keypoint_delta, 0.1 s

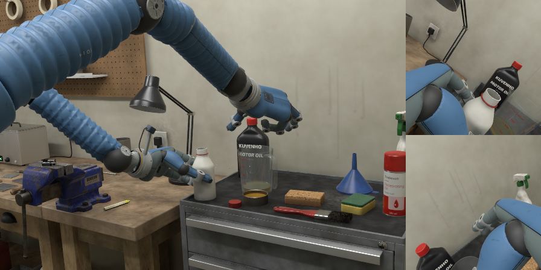R 170 249 1450, -13 64 76, 99 2 16, 154, tips 26 -17 196, 41 162 200, 11 168 200, -18 64 108. L -22 408 1459, 88 47 9, 11 0 -99, 63, tips 27 -29 198, 37 -117 200, 7 -118 199, -22 -113 194. Camera 490, -1 19 98, 100 6 0

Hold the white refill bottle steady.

R500500500t500500500i500504499m500500500r500500498 L500500500499500515502500486t502466493i500519497m500510498r500504499
